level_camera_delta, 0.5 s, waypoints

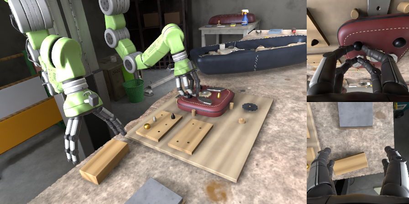R -194 337 431, 19 94 -27, -69 -7 -72, 126, tips 18 -74 147, 18 74 147, -18 74 147, -18 -74 147. L 119 391 779, 24 94 -23, 70 0 71, 16, tips 18 16 146, 18 -16 146, -18 -6 146, -18 5 147. Base. Camera 472, -6 47 88, 99 12 0

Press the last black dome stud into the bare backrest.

R500500500 L500513500500500500484t500473485i498538478m500538472r500462471 B500500500
